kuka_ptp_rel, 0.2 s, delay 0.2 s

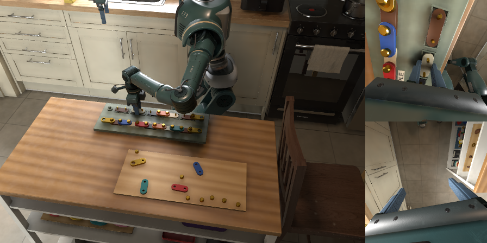R joints 112 33 -99 79 -73 97 -135, 525 -185 269, 0 0 -100, 0 100 0, 110. L joints 55 72 -69 121 -103 85 36, 352 301 38, -4 -3 -100, -20 -98 4, 25. Torso joints 384. Base. Camera 192 1400 1043, -3 -71 -71, -100 5 0

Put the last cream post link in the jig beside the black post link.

L: PTP_REL {A1 -0.34, A2 -0.11, A3 -0.46, A4 1.48, A5 -2.71, A6 -0.02, A7 1.83}
L: GRIP(0.0)
